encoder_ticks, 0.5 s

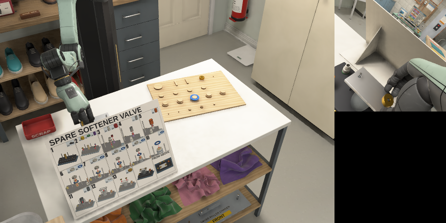R joints -18 31 94 18 -92 -25, 666 271 154, -1 0 -100, 66 75 0, 35, tips 19 29 148, 31 83 150, 8 83 150, -13 49 76. Torso joints 631. Base. Camera 1536 791 1042, -73 -16 -66, -20 98 -1
1848,2406,3114,2256,997,1767,35,19,29,148,31,83,150,8,83,150,-13,49,76,631,0,0,2048

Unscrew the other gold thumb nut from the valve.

1729,2377,3167,1878,990,2271,34,19,30,148,31,83,150,8,83,150,-13,48,79,631,0,0,2048
